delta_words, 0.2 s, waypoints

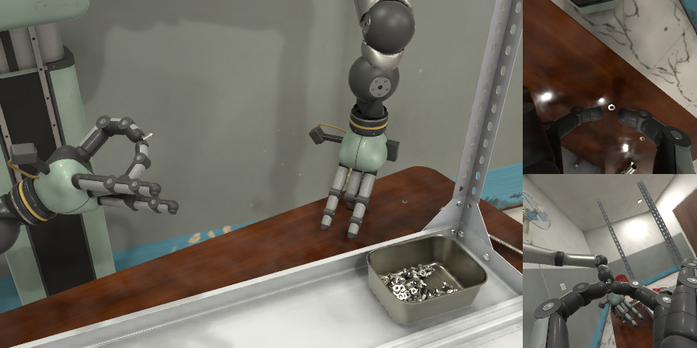R -147 328 591, 88 -43 22, 38 32 -87, 4, tips 0 -13 129, 23 96 135, 0 9 130, -23 96 135. L 171 554 769, 0 100 0, 46 0 89, 17, tips 0 18 129, 23 -102 130, 0 -16 131, -23 -102 130. Camera 1313, 0 54 84, 100 0 0

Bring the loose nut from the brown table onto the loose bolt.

R close 4t500501499i500500500m500498499r500500500 L right 2 down 8 open 1t500500500i500501501m500501500r500501501
